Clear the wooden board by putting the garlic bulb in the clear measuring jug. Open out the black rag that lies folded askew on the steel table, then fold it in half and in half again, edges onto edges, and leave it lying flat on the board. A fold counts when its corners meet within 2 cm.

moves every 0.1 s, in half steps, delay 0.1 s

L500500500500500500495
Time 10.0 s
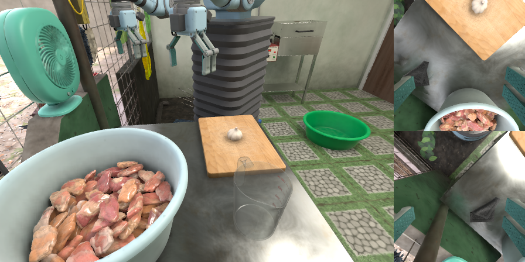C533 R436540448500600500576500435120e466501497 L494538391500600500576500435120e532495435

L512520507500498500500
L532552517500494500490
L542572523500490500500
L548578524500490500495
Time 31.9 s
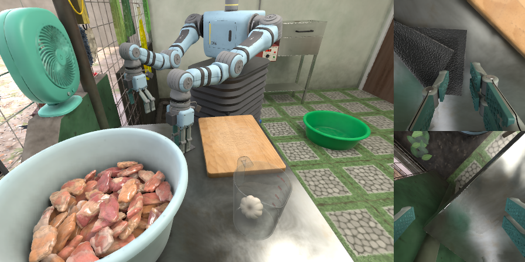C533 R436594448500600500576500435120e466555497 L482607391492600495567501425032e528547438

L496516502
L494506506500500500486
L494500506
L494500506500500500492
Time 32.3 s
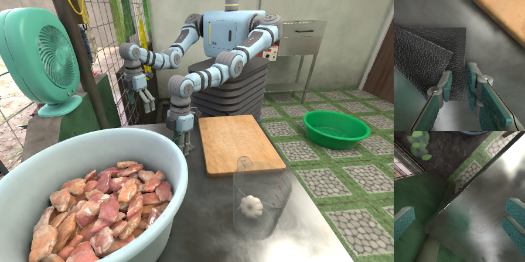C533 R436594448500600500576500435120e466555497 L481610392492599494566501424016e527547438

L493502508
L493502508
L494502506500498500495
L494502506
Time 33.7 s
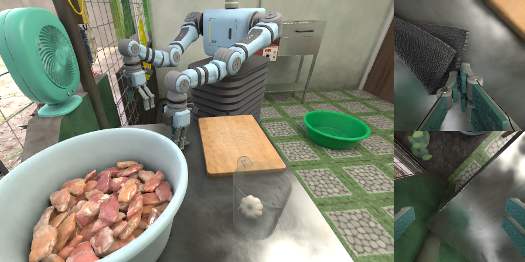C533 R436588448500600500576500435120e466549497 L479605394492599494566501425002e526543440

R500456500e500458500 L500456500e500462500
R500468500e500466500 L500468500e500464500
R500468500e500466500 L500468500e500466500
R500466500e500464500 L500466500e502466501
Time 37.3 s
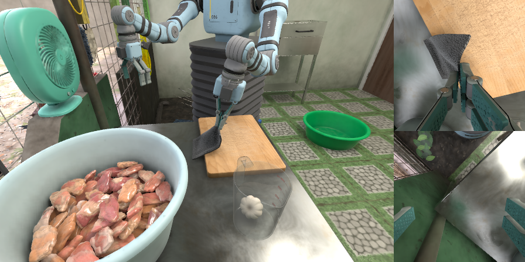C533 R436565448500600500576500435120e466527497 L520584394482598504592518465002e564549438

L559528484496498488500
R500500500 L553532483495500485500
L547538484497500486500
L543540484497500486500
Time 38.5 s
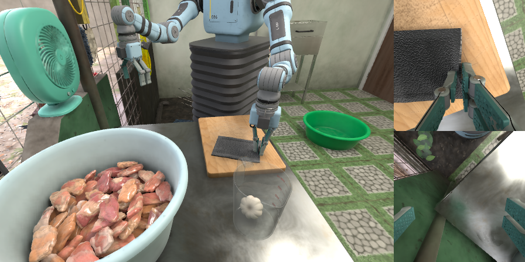C533 R436565448500600500576500435120e466527497 L549601384499600500594501465031e577549437

L474422528492500509500
L467414543490500517500
L466424552487500522500
L477454538492500516500
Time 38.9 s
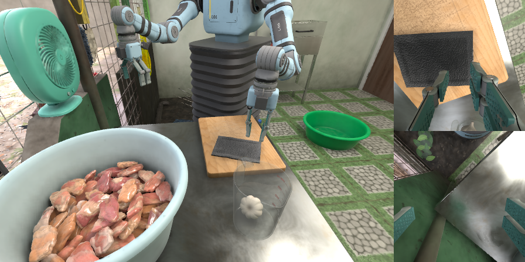C533 R436565448500600500576500435120e466526497 L543586390490599492593506465032e585551440

L491486515500502507500
hold
hold
L516536481508496491500
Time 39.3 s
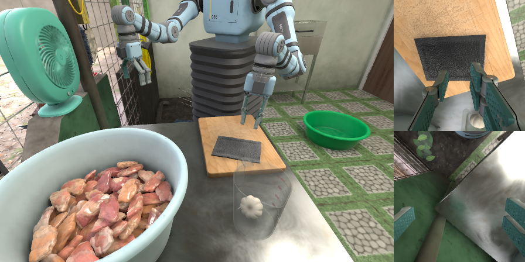C533 R436565448500600500576500435120e466527497 L541582394485598489593510464032e586552440

L532572466513492482500
L536584463514492480500
L531576467510494483500
L519560481503496490500
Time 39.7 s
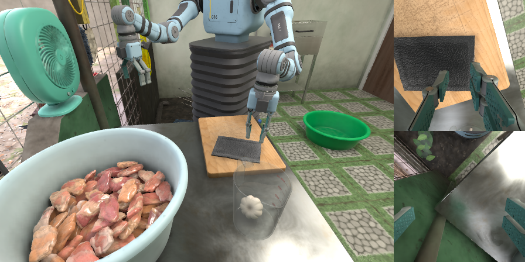C533 R436565448500600500576500435120e466527497 L548599386498600501595502469032e579550438

L508540495499498495492
L498520503
L493508503497500501488
L492502502
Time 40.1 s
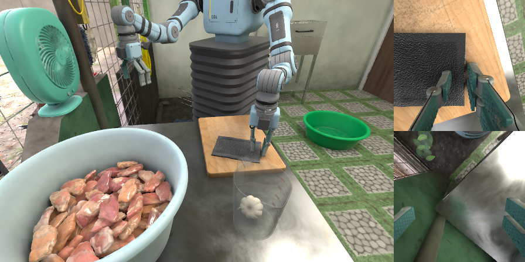C533 R436565448500600500576500435120e466527497 L548605386500600501595500470022e577551438

L492502502498500499492
L489502503
L491502504
L491502504500500500495
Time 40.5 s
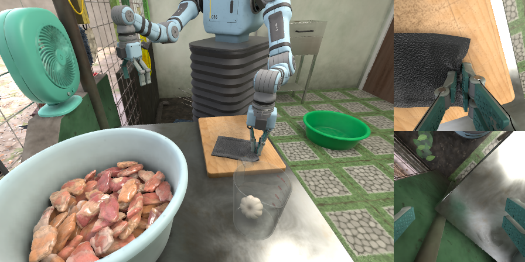C533 R436565448500600500576500435120e466527497 L546605386500600500595500470008e575551439

L492502502
L495500501
L497494501
L495476501499500495500
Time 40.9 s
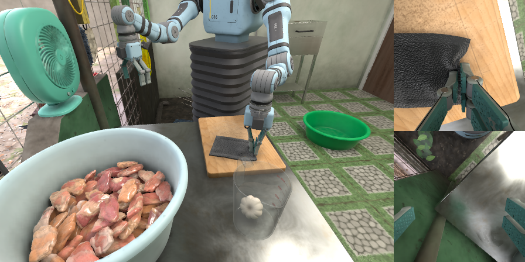C533 R436565448500600500576500435120e466527497 L545605387500600500595500470002e574551439

L488456504496500488500
L473454510491500480500
L460462513486500473500
L452472518484500469500
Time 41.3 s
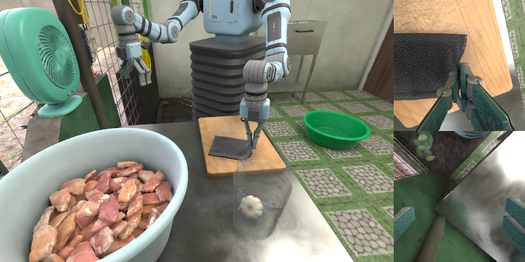C533 R436565448500600500576500435120e466527497 L541597388510599494595489470002e565552441

L447480517484500469500
L445488518486500473500
L442496519489500475500
L445506518495500481500
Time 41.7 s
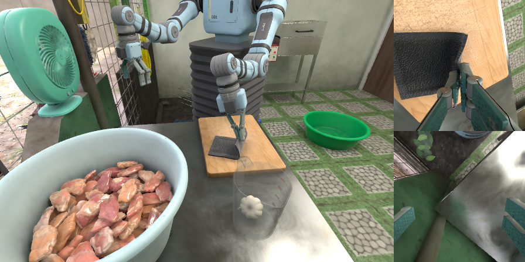C533 R436565448500600500576500435120e466527497 L530593392531594484590466473002e547550448

L446516516500498488500
L452522513504498493500
L455524513505500496500
L463524511503500499500
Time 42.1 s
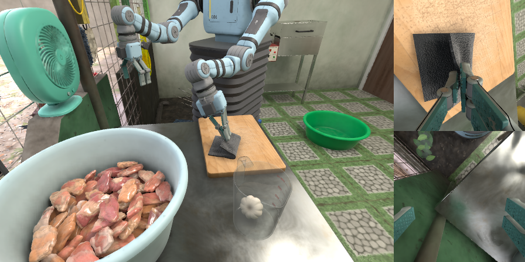C533 R436565448500600500576500435120e466527497 L519597395541590486586457474002e535541447

L472520509
L484512504
L495504501500500500500
hold
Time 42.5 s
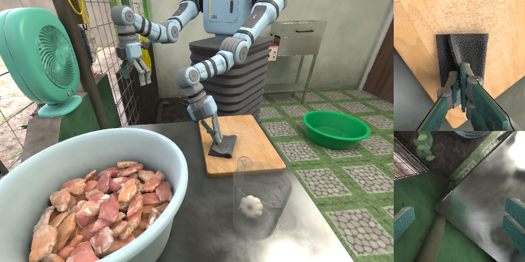C533 R436565448500600500576500435120e466527497 L514601396541590487586457473002e532537446

L500500500
hold
hold
hold
L492496502
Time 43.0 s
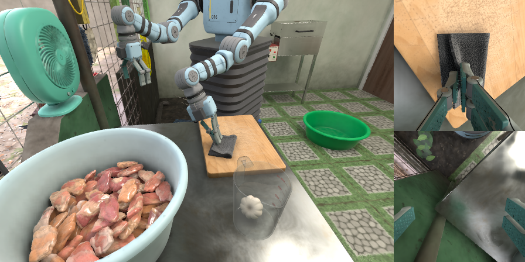C533 R436565448500600500576500435120e466527497 L514601396541590487586457473002e532537446

L485494505
L484498504499500502500
L486504503498500503500
L492504502
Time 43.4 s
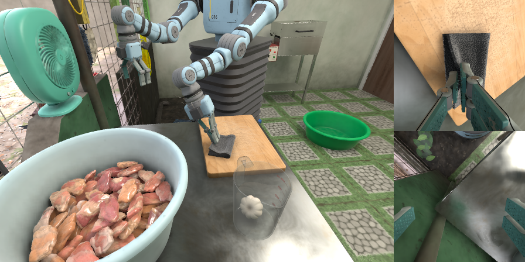C533 R436565448500600500576500435120e466527497 L511601397541590486586457474002e530534446

L497500501500500500518
L497494498502500501500
L495484501504500500530
L488462504503502499500
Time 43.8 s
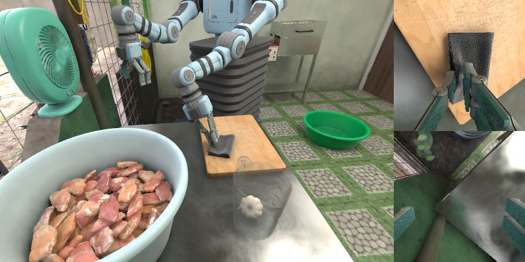C533 R436565448500600500576500435120e466527497 L510600397540591487587458473027e529532445

L482446506500506500504
L491456504501516503500
L504472500503528507500
L511482497507534509500
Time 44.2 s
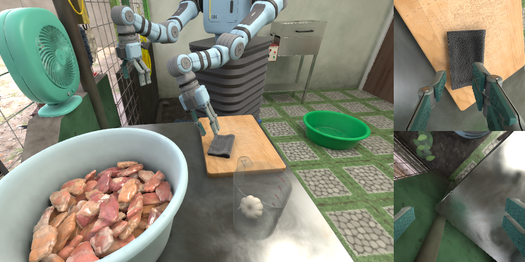C533 R436565449500600500576500435120e466527497 L508590398535592483584461462040e531539449

L514490497507534509500
L512492496505534510500
L511492497505534510500
L511492497505536510500
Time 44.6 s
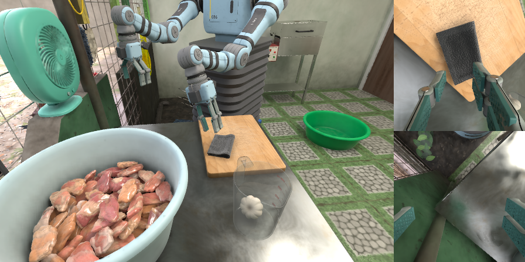C533 R436565448500600500576500435120e466527497 L510588397524595480576469443040e537547451

L511492497507536509500
L512492496507534509500
L512492496507534511503
L512492496507534511500
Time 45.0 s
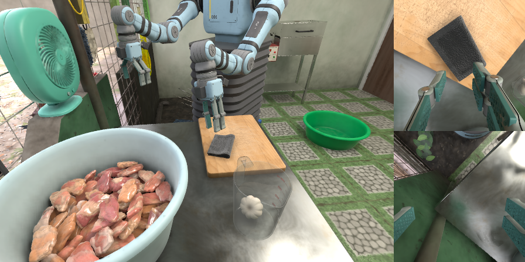C533 R436565448500600500576500435120e466527497 L512586396511597480560477423040e544551450

L512492496505534510500
L511492497505534510500
L511490497507534511500
L511490497507534511500
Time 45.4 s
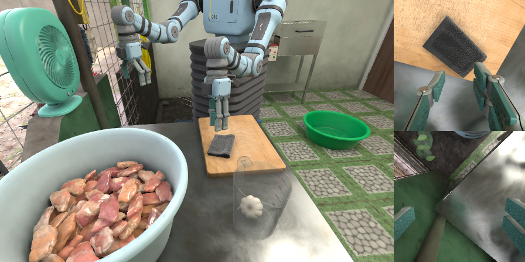C533 R436565448500600500576500435120e466527497 L514584395497598483538485409043e552552447

L511492497505534510500
L511492497505534510500
L513492498507534511500
L513490498507534511500
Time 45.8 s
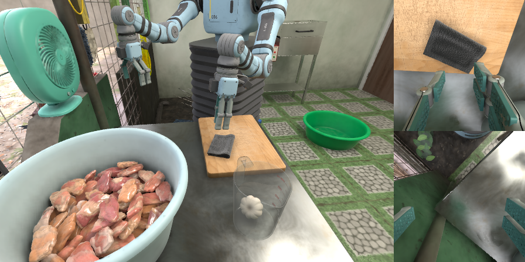C533 R436565448500600500576500435120e466527497 L517582395486598489515491401043e560552443

L511490497506534513500
L511490497506534513500
L511490497507534511500
L511490497505534510500
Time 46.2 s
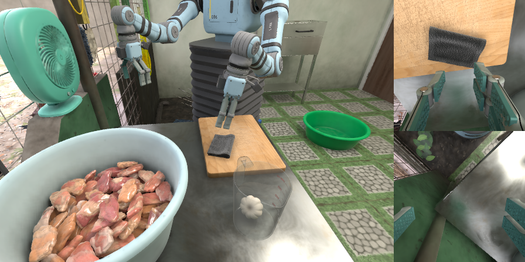C533 R436565448500600500576500435120e466527497 L520580394474597501486497401043e567549438

L511492497505532510500
L505494499503520507500
hold
hold
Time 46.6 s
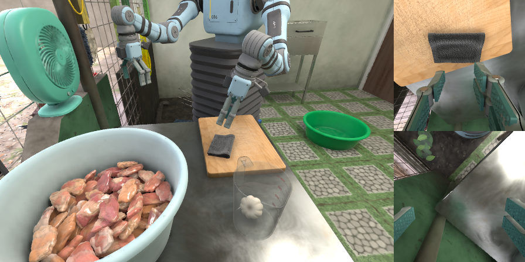C533 R436565448500600500576500435120e466527497 L521579394470595507470498405043e569547435

hold
L496530502497500486500
L492560502492500470500
L489572503491498464500
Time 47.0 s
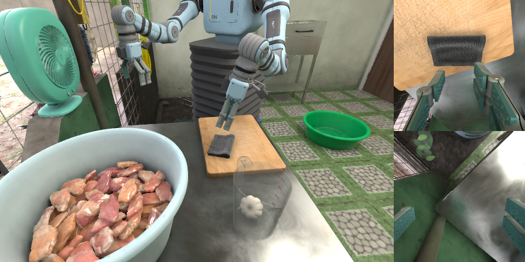C533 R436565448500600500576500435120e466527497 L520587394483598505470500405043e564549438

L488568504490498466500
L492562505492500474500
L496552502493500484500
L499542502
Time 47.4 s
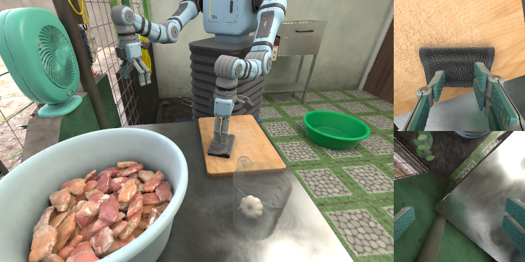C533 R436565448500600500576500435120e466527497 L518599394499600501471501404043e554549442

L500536500497500498490
L500522500
L499508502500500500490
L499506502500500500490
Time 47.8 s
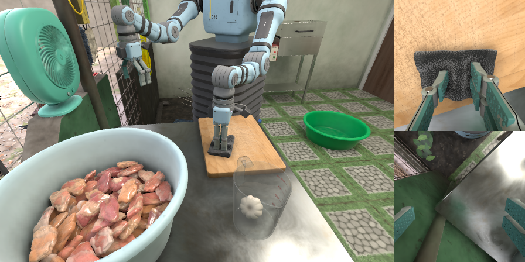C533 R436565448500600500576500435120e466527497 L519604394500600500470500404030e553550443

L500508500500500500490
L502506501500500500490
L502504501500500500490
L500504500500500500493
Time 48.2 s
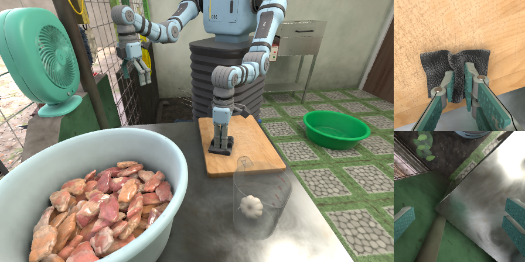C533 R436565449500600500576500435120e466527497 L518604394500600499470499405012e553550443

L500504500500500500493
L502504501500500500495
L502504501501500498495
L502502501
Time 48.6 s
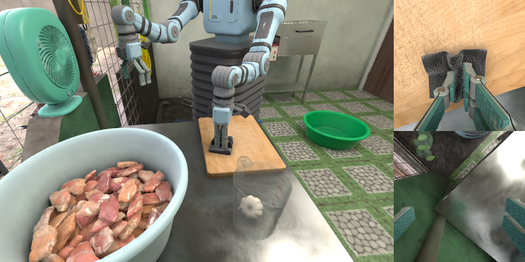C533 R436565449500600500576500435120e466527497 L518604394500600499470499405008e553550444

L500500500
L502482501495500504500
L504448500485502510500
L506426501477504514500
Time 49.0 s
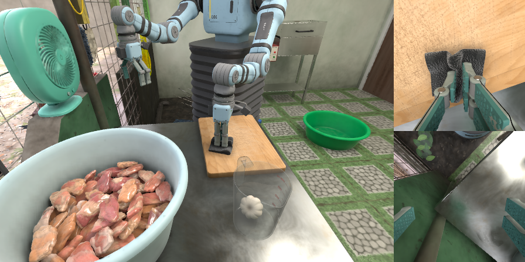C533 R436565448500600500576500435120e466527497 L519598394496600493470493405008e556553445

L508418502477504514500
L509432501475506515500
L507460500473506514500
L507486497472506516500
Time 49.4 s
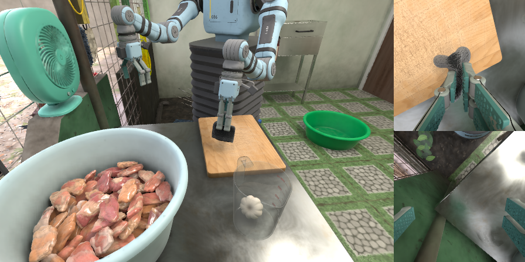C533 R436565449500600500576500435120e466527497 L520585395485595474468470410008e564558450

L509498496470508515500
L509502496469508516500
L510502499469508516500
L510504499468506514500
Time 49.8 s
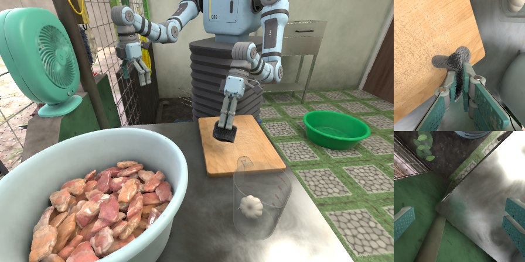C533 R436565448500600500576500435120e466527497 L522585394472585456468448421008e575564457

L508506498467506515500
L509506496467506515500
L509506496468506514500
L509506496468506514500
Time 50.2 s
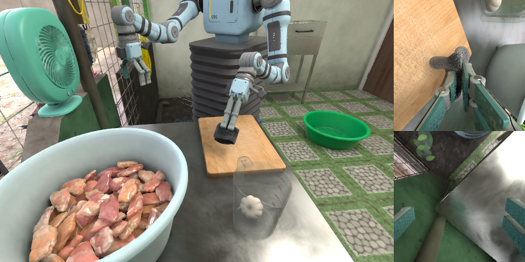C533 R436565448500600500576500435120e466527497 L524586393462569439471428437007e587567467

L510508495466504514500
L512510496466504514500
L512510496466504514500
L512508496467502513500
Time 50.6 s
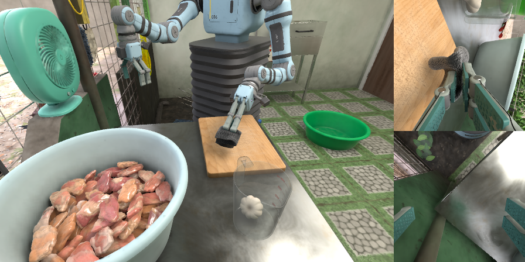C533 R436565448500600500576500435120e466527497 L526588392453548426478412457007e595567477

L512508496467502513500
L508508498473504510500
hold
hold
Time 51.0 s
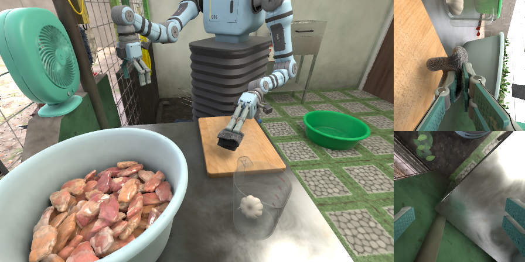C533 R436565448500600500576500435120e466527497 L528589391449531420483405474007e598567481

L498500499499500502500
hold
hold
hold
L505524510
